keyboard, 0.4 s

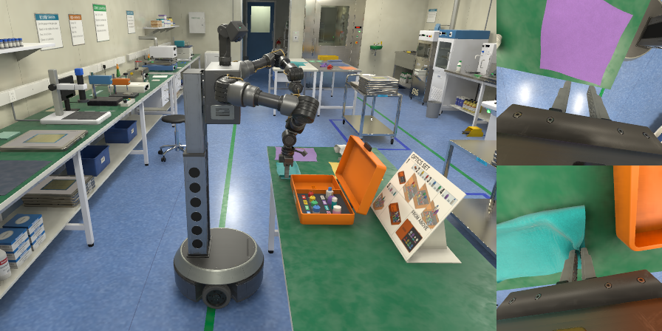R 211 765 1842, 0 100 7, 0 7 -100, 9. L 290 593 2300, 0 100 0, -100 0 1, 32. Base. Camera 784, 0 36 93, 100 -1 0

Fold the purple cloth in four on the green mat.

R> r2 w2 z5
